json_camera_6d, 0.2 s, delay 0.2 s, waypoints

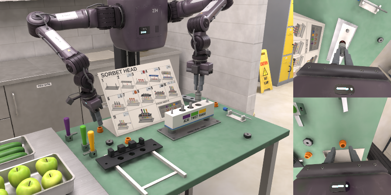R -223 105 1265, 19 87 46, -59 -27 76, 42. L 239 -45 1281, 2 94 35, 77 21 -61, 13. Base. Camera 604, -2 -93 -36
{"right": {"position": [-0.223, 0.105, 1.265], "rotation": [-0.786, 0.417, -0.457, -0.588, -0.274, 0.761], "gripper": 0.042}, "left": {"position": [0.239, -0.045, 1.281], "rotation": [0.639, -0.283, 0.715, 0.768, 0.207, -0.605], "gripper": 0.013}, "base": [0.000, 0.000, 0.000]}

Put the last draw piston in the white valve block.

{"right": {"position": [-0.223, 0.106, 1.266], "rotation": [-0.788, 0.416, -0.453, -0.584, -0.276, 0.763], "gripper": 0.042}, "left": {"position": [0.238, -0.044, 1.281], "rotation": [0.639, -0.282, 0.715, 0.769, 0.209, -0.605], "gripper": 0.000}, "base": [0.000, 0.000, 0.000]}
